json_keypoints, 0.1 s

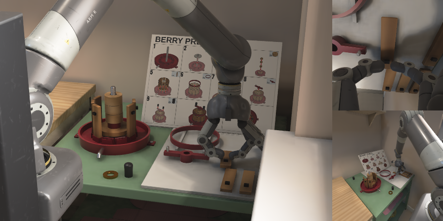R 512 -354 40, -9 -2 -100, 12 -99 1, 11, tips 0 -18 158, 30 125 157, 0 16 160, -30 125 157. Base. Camera -818 -510 683, 91 22 -36, 24 -97 1
{"arm": {"points": [523.6, -351.2, 159.3, 510.7, -338.5, 39.6, 514.3, -368.9, 40.0], "thumb": [0.0, -18.3, 157.6], "index": [30.3, 124.9, 156.9], "middle": [0.0, 15.7, 160.1], "ring": [-30.3, 124.7, 156.9]}, "base": [0.0, 0.0, 0.000]}

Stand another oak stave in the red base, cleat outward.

{"arm": {"points": [523.6, -351.2, 154.1, 511.2, -342.2, 34.6, 513.9, -365.4, 34.8], "thumb": [0.0, -15.8, 157.6], "index": [30.3, 124.6, 157.7], "middle": [0.0, 10.7, 160.1], "ring": [-30.3, 125.0, 157.2]}, "base": [0.1, 0.0, 0.000]}
